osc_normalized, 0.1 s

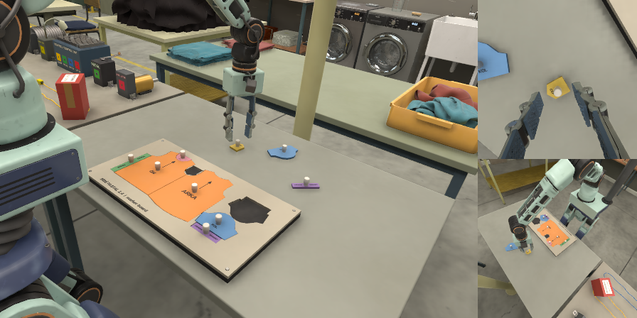R 607 0 43, -1 0 -100, -92 39 1, 50. Base. Camera -113 -548 498, 68 51 -52, 63 -77 7

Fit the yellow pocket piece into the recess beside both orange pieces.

[0.000, 0.000, 0.000, 0.000, 0.000, 0.000, 0.27, 0.000, 0.000, 0.000]
